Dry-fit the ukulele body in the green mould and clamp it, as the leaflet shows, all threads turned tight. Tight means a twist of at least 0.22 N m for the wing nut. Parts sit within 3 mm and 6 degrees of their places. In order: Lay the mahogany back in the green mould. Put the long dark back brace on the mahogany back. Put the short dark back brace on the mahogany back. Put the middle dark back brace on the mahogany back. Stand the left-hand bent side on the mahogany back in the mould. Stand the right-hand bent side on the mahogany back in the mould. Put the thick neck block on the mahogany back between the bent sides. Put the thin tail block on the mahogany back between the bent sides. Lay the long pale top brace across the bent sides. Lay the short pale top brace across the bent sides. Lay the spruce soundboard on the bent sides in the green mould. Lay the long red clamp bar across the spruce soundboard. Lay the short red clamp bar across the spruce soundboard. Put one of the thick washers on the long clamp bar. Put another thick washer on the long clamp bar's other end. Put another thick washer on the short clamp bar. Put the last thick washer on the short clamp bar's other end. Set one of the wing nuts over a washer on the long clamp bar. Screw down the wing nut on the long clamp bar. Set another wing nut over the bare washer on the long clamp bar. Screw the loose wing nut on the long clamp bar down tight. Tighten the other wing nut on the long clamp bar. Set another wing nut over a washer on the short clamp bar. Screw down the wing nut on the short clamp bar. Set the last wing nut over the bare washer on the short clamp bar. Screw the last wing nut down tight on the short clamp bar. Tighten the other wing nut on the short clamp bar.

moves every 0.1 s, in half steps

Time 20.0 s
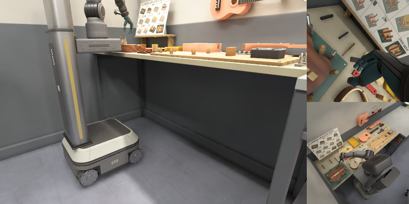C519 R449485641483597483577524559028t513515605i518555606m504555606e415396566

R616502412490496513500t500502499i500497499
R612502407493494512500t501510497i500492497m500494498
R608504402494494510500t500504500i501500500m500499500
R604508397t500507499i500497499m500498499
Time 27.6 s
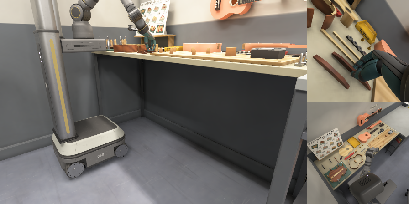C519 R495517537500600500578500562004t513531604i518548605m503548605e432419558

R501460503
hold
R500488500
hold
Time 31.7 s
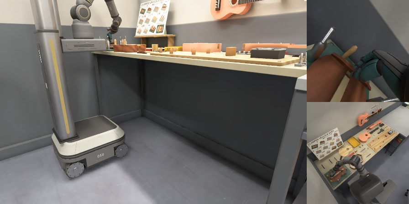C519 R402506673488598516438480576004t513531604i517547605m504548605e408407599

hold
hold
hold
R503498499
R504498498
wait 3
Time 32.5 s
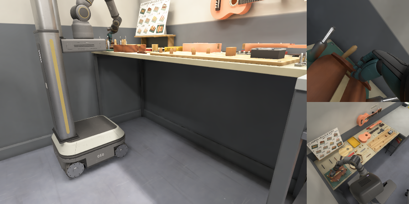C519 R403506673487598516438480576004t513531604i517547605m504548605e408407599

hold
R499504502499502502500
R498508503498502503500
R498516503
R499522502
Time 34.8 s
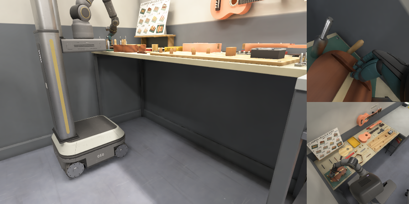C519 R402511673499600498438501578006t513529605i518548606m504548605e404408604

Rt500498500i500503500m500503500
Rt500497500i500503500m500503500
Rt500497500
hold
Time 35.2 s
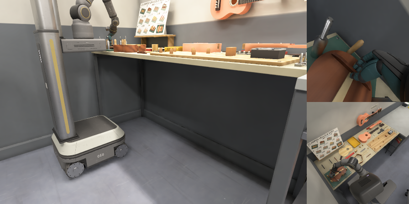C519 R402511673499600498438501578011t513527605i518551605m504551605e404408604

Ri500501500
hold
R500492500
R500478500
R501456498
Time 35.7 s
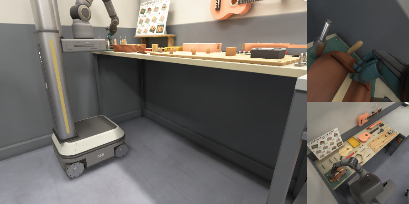C519 R402510673499600498438501578013t513526605i518552605m504552605e403407604

R503432499
R503412499
R501400498
R501406498
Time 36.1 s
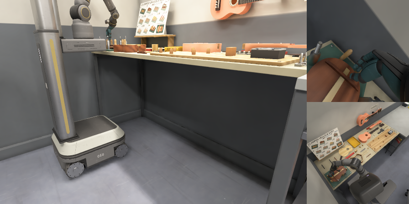C519 R402496673499600498438501578013t513526605i518552605m504552605e399403598

R501420498
R501444498
hold
hold
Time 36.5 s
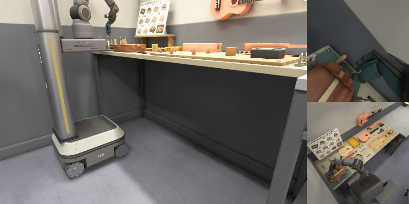C519 R402487673499600498438501578013t513526605i518552605m504552605e395400594

hold
R502498501
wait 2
R522502476499504502500t500498500i500502500m499503501
R545506450498510503500
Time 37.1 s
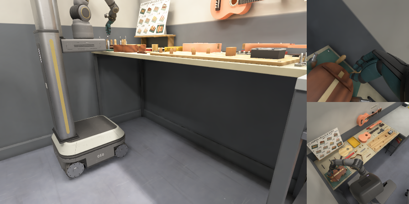C519 R403487673499600498438501579014t513526605i518553605m504552605e395400594

R572510422496514507500i500502500
R589512405493518507500m500501500
R596514395493518507500
R598514391493520507500
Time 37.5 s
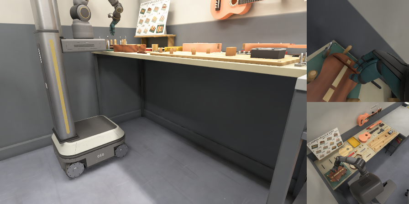C519 R413489661496600496444501583018t513524605i518554605m503555606e396398588

R599514389493520507500
R599516389493522507500
R597516388493522507500
R594516386496524507500
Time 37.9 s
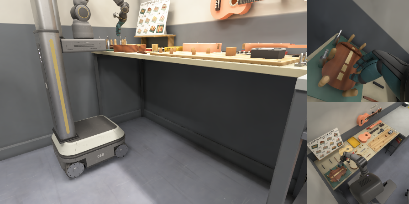C519 R429491643491599494454502589018t513524605i518555605m503555606e399398585

R591518382497528505500
R588518380498532503500
R583518377498536503500
R579518375497538501500
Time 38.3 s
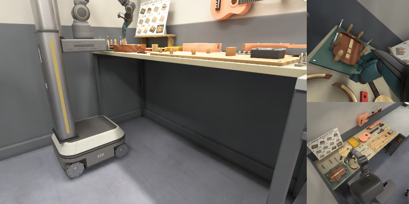C519 R445494622486599494472501596018t513524605i518555605m503555606e404399582

R574520372498542499500
R571520370499546497500
R566522369500550496500
R563522367501552494500e527510479
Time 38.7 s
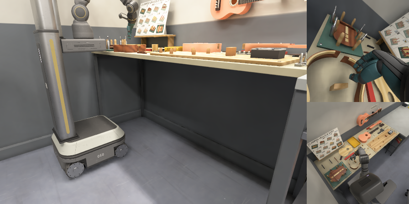C519 R456498601486599498496501600018t513524605i518555605m503555606e408400577

R561524366500554493500
R559524367498556492500
R557524366496558491500
R555524365496560491500
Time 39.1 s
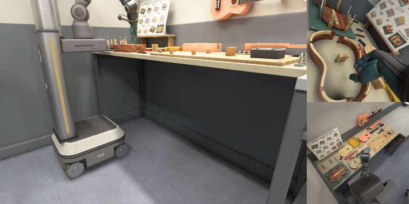C519 R466502579490599502527501596018t513524605i518555605m503555606e413402574

R554526364496560491500
R555528365496560491500
R554530367496560491500
R551530372494558491500
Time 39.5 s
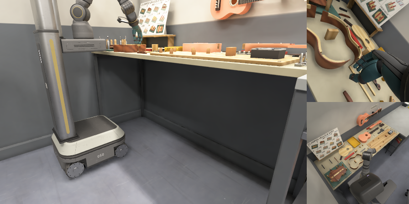C519 R475506557496600503558500582018t513524605i518555605m503555606e419406568

R543526388495550492500
R536522412494540494500
R523514444496526495500
R512506472497514498500
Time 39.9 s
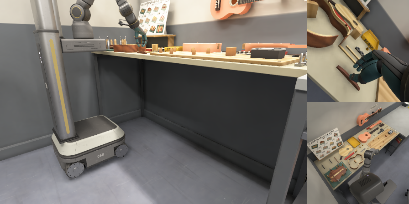C519 R481510541499600501576500565018t513524605i518555605m503555606e424410563

hold
hold
R502500501
hold
R502504501
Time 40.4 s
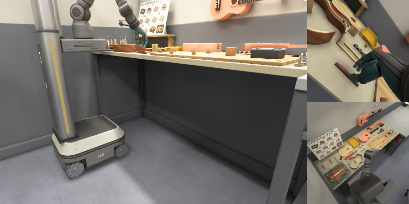C519 R481510540500600500577500563018t513524605i518555605m503555606e424410563

R504512500
R504524500
R504536500
R502538501
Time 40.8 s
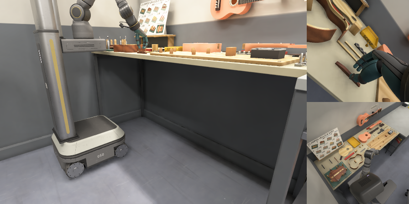C519 R482513540500600500577500563018t513524605i518555605m503555606e426412562

R500534500
R499526502
hold
hold
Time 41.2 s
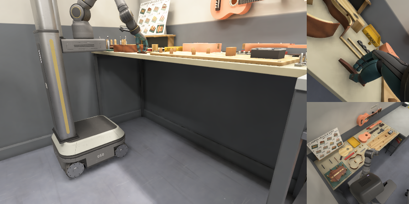C519 R482518540500600500577500563018t513524605i518555605m503555606e428414561

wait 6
R501500503
hold
hold
Rt500506500i500495500m500494500
hold
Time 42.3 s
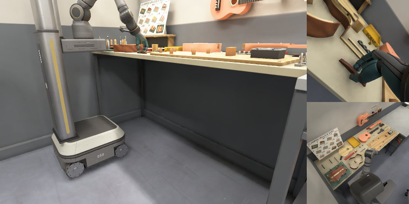C519 R482519540500600500577500563016t513525605i518554606m503554606e428415561

Rt500506500i500494500m500494500
Rt500506500i500494500m500494500
Rt500505500i500494500m500494500
Rt500503499i500498499m500498499
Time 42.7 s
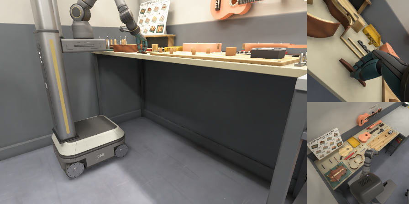C519 R482518540500600500577500563005t513530606i518548606m503547607e428414561

R500500500t501507497i500496498m500498498
Rt501511496i500495498
R500494500i499495498m500497498
R500484500i499493498m500496498
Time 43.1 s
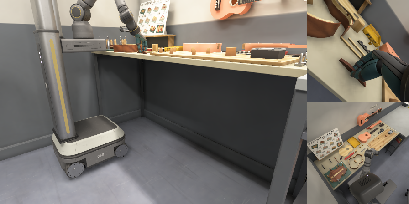C519 R482518540500600500577500563004t513531605i518548606m503548606e428414561

R500472500
R500460500
R500460500
hold
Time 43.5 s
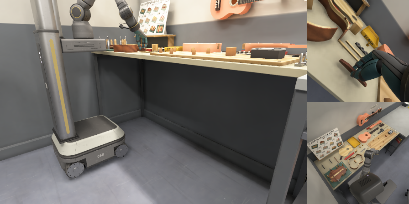C519 R482513540500600500577500563004t513531605i517547606m503547605e425412562

R501486503500498500500
hold
R502498501
hold
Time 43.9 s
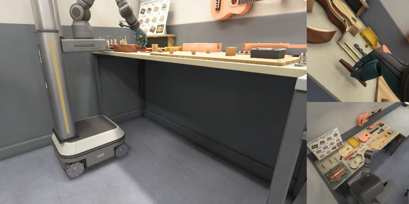C519 R482511540500600500577500564004t513531605i517547606m503547605e425411562

R501498506500502500500
R501486529495512504500
R503472560490522508500
R502458595486534515500
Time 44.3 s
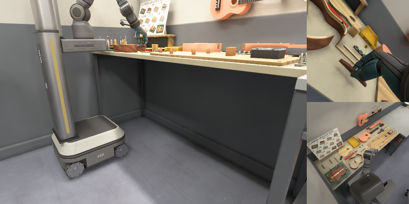C519 R482509545497600497581504558004t513531605i517547606m503547605e422408565

R501452620484542518500
R501452635485548521500
R500454641486552519500e429470581
R497458642485556517500
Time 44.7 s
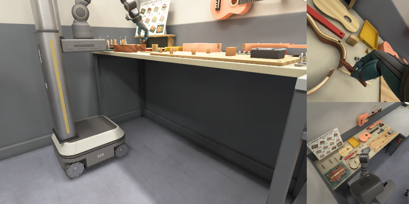C519 R481502566483598491592519534004t513531605i517547606m503547605e411401577

R489462644487558513500
R479466644489560507500
R467470644491560504500
R453472640491560499500e413524613
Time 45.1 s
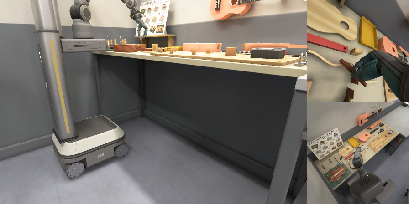C519 R477497589475596492597525501004t513531605i517547606m503547605e401401593

R442474636493558496500e399536614
R431474631494556491500
R422478626494552487500
R412482620494548482500
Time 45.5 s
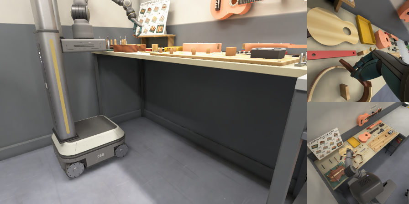C519 R467493610477597495593520471004t513531605i517547606m503547605e384407610

R404486614496546479500
R396490607498542477500
R390494602499538476500t500509497i500493497m501497499
R386500597497534475500
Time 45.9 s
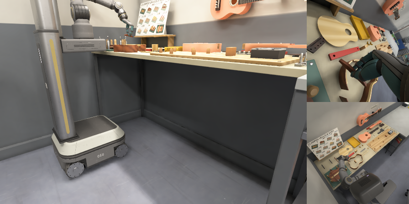C519 R450492628490599497586507449004t513531605i518547606m503547606e362419618

R382510592495532474500
R383524587493532472500
R386540585493530472500
R393556582492530474500
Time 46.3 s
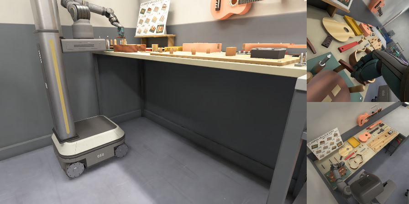C519 R434494641503600494577494437004t512531605i518547605m504548606e345434618

R400566579490528478500
R417564569491524480500e482584515
R438554555491518485500e493568515
R462534535e500544512
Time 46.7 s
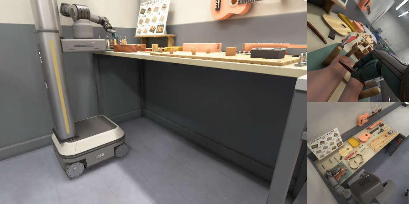C519 R420504653514598488566481427004t512531605i518547605m504548606e340448620

R482518517498506496500
hold
hold
hold
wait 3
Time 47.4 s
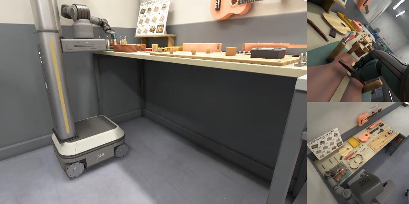C519 R417507655516598486564479426004t512531605i518547605m504548606e340450621

R504498498
Rt502510497i499494498
hold
hold
R504502500498508503500
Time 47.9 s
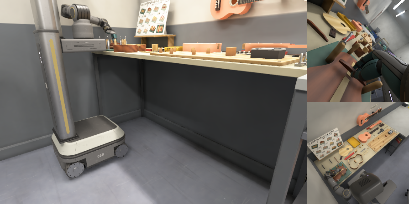C519 R418506655516598486564479426004t513531605i518547606m504548606e340450621

R504504500497514505500
R503514502497514505500
R503524502
R502526501
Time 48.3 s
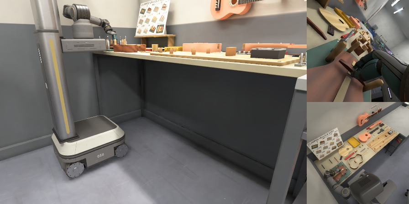C519 R418508655513598484559479422004t513531605i518547606m504548606e343451624

R503520499
R499512502
R498506503503500502500
R499504502509500508500
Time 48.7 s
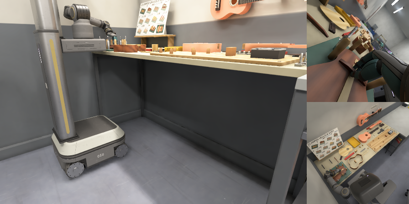C519 R418511655512598484559480422004t513531605i518547606m504548606e344452624

R503502499519500514500
R506504494525500520500
R507504493527500521500
R507502493519500514500
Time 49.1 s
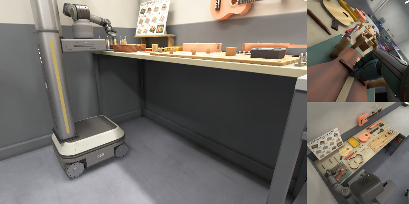C519 R418511655503600496560495420004t513531605i518547606m504548606e344447623

R505502496511500509500
hold
hold
hold
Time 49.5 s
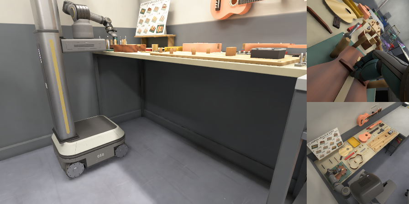C519 R418512655499600501560501420004t513531605i518547606m504547606e344444623

Rt501507498i500495498m500497499
Rt500502499i500498499m500499499
Rt500499500i500501500m500501500
Rt500499500i500502500m500502500
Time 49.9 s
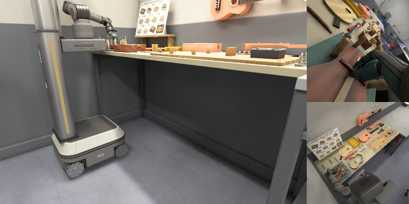C519 R418512655499600501560501420006t513530605i518548606m504548606e344444623

Rt500498500i500502500m500502500
Rt500498500i500503500m500503500
Rt500494500i500506500m500506500
Rt500493500i500507500m500507500
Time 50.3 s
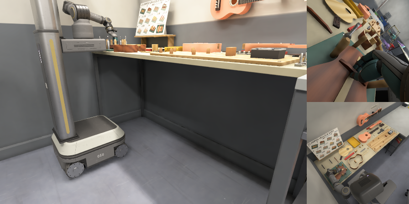C519 R418512655499600501560501420012t513527605i518552605m504553605e344444623

Rt500493500i500507500
Rt500494500m500502500
R501498498
R501486498m500499500
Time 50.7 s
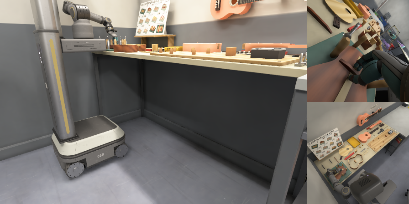C519 R418512655499600500560501420023t513521604i518557605m504556605e344444623

R503468499t500504500i500499500
R503442499t501510498i500495499m500498499
R503422499t501511498m500498499e497476489
R501406498t500499500i500501500m499500500e498468485
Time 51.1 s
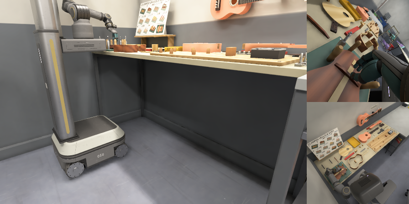C519 R418502655499600501560501420011t513529603i518553604m504554604e344441622

R501402498t499500500i500499500m500499500
R501412498t499495501i500501501m500501501
R503430499
R503456499t500497501
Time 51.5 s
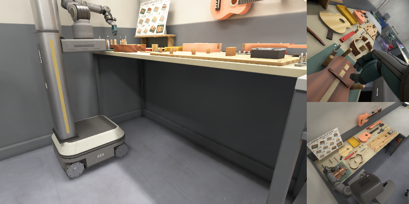C519 R418489655499600501560501420017t512525604i518555605m503554605e344436619

hold
hold
hold
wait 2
Re511470493
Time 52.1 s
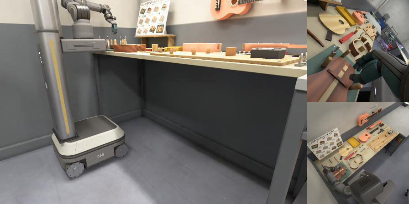C519 R418487655499600500560501420018t512524605i518555605m503555605e345435619

Re529438483
Re547414477
R503500499500500500500e559412473
Re566416473
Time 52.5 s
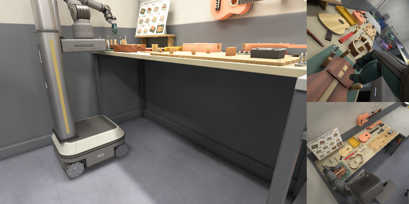C519 R418487655499600500560501420018t512524605i518555605m503555605e351423616

Re571426473
Re575434474
Re576444476
Re575452478
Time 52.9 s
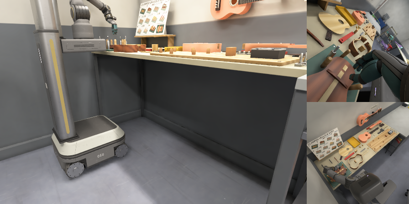C519 R418487655499600500560500420018t512524605i518555605m503555605e362412612

Re572462479
Re570470482
Re560478483
hold
